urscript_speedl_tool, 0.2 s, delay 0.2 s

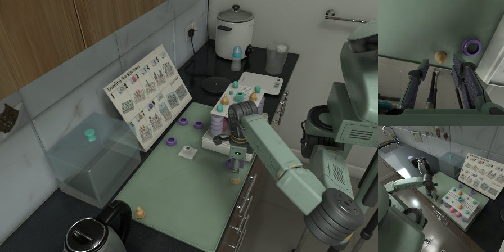R 148 778 700, 0 100 0, 24 0 97, 49. Base. Camera 1701, -1 64 77, 100 2 0

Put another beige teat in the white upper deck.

speedl(in_tool([0.000, 0.000, 0.058, 0.00, 0.00, 0.00]), a=5)
rq_move(150)
set_base([0.000, 0.000, 0.00])
